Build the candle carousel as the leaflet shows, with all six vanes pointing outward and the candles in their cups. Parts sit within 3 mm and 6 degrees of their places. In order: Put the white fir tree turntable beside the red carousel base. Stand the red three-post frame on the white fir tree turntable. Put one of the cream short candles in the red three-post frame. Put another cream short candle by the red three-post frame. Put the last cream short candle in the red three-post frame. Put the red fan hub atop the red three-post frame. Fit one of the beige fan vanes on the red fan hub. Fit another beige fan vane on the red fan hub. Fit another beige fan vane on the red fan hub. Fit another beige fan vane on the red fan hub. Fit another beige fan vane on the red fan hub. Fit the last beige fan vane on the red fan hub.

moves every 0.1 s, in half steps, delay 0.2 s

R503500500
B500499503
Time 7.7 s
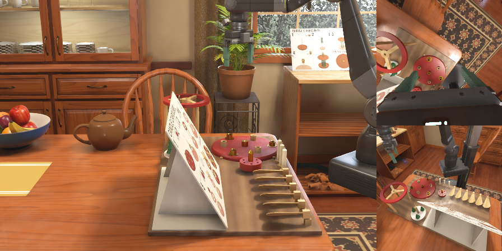C517 R548580701500600500580500559110e622508648

B501497512
B501494524
B502491536
B503488546
B503486555
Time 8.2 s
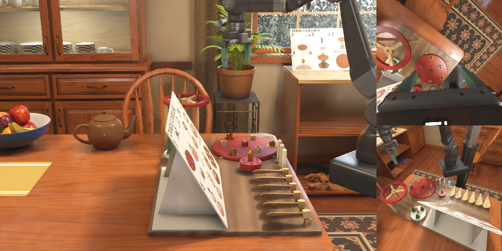C517 R545580696500600500577500563110e622508647

B504484563
B504482569
B505481573
B505481575
B505481576
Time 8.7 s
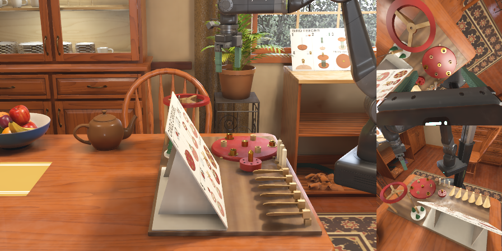C517 R535580672500600500560500580110e622508642

B505481574
B504482570
B504484564
B504486557
B503488548
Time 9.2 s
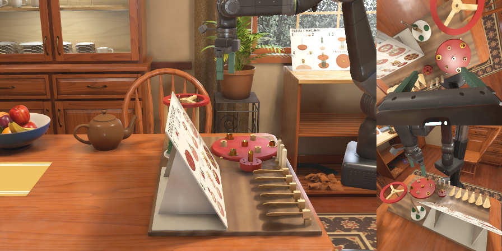C517 R532580638500600500534500594110e623508635

B502490537
B501493526
B501497515
hold
hold
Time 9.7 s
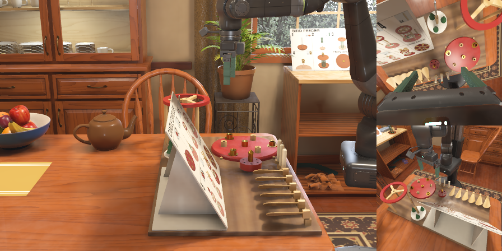C517 R533580624500600500522500598110e624508632

hold
hold
R502492501e500492500
R502482501e500480500
R503478502e500476500
R504486501e502484501
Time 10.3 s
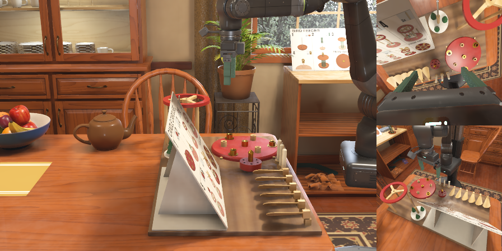C517 R533579623500600500521500598110e624507632

hold
hold
hold
R499502502500500500460
R485506507500498500460
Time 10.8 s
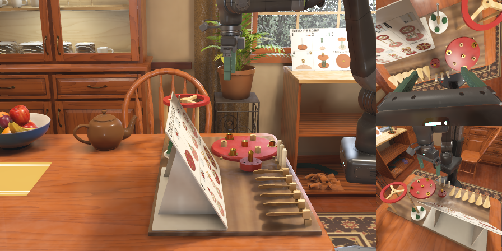C517 R533576623500600500521500598110e624504632

R466514512500494500460
R439526519500490500500
R415534524500488500500
R403538528499486502460
R400538531500486503466
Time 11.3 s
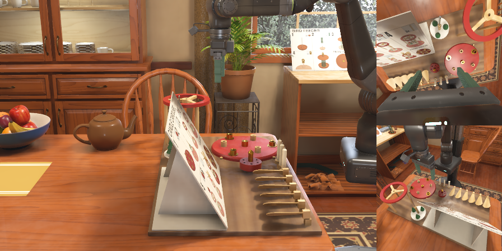C517 R520581627501600500515500599070e611511631

R403538531500486503500
R408536527499486502500
R430528521499490502500
R457518515500494503500
R482506507
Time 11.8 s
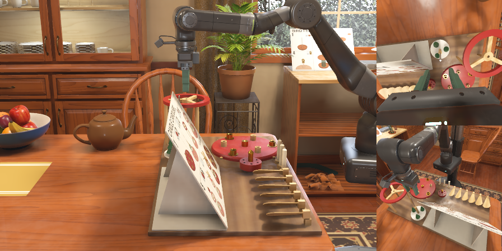C517 R494590634500600500502500600036e587531632

hold
R502502501500500500500
hold
hold
hold
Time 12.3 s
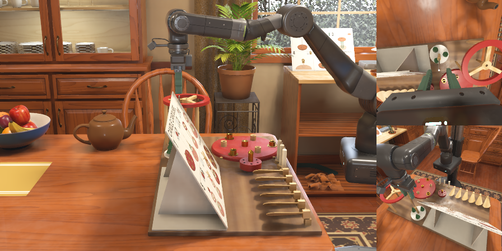C517 R491591635500600500501500600036e584534632

hold
R504500501
R506498502
R504498501
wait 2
R502518501
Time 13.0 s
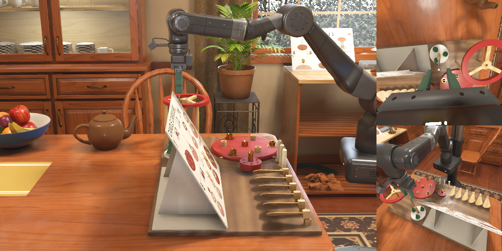C517 R492591635500600500501500600036e585533632

R503536500
R503548500
R502550501
R503546502
R503538502
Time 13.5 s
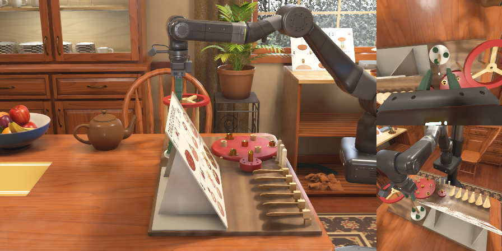C517 R491598634500600500501500600036e584534632

R504520501
R502506501
hold
R503500502500500500464
hold
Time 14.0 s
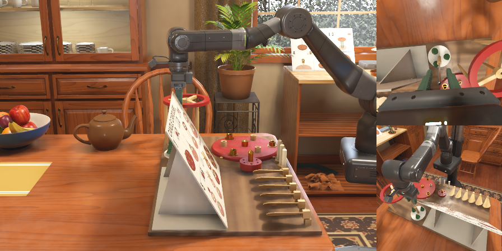C517 R491606635500600500501500600036e584535632

hold
hold
hold
hold
hold
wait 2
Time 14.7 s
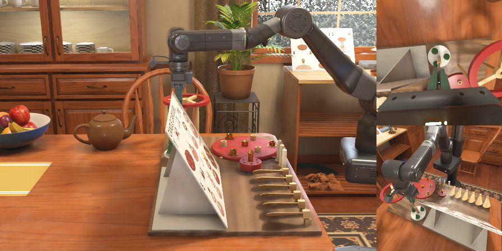C517 R492606635500600500501500600005e584535632

hold
R502486501
R504468501
R516456502
R535452503
R568460508
R598472512
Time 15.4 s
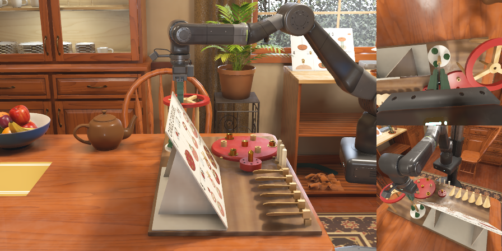C517 R495597635500600500501500600005e588530632

R610478519
R607482527
R603490539
R599496551
R595498560
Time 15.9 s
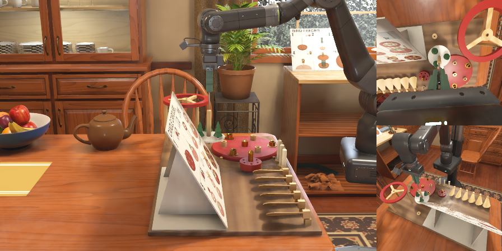C517 R520591640499600500501500600005e608512636

R591500565
R589502565
R582506560
R559514541
R532522521
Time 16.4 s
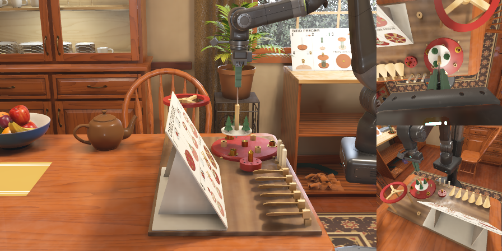C517 R545591656499600500501500600005e629501643

R511516508
hold
hold
R501502498
hold
R503504500
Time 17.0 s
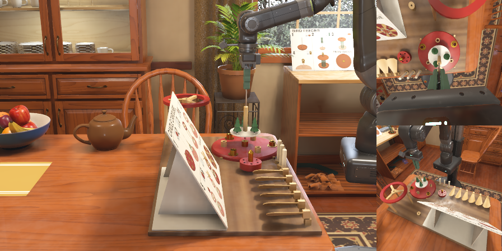C517 R551594661500600500501500600005e635499644

R501506498
R501510498
R501512498
R503514500
R503520500
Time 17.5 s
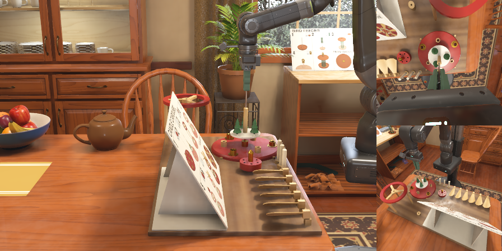C517 R551596660500600500501500600005e634500644

R503522500
R502520501
R502514501
R503508500
hold
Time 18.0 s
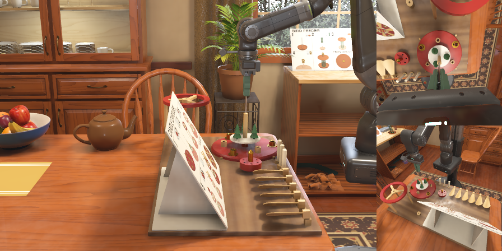C517 R551601660500600500501500600005e632500644

hold
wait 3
R500504500
hold
hold
hold
